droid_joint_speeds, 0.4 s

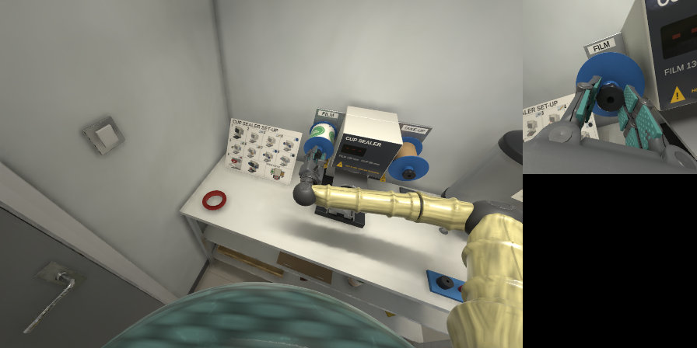R joints 69 46 85 120 -22 94 135, 790 -186 299, 96 -29 0, -24 -79 -57, 39. Torso joints 770. Base. Camera 131 5 840, 70 5 -72, 7 -100 0

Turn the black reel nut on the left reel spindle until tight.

[-0.27, 0.01, 0.32, 0.00, -0.10, -0.09, 1.15, 0.69, 0.000, 0.000, 0.000, 0.000]
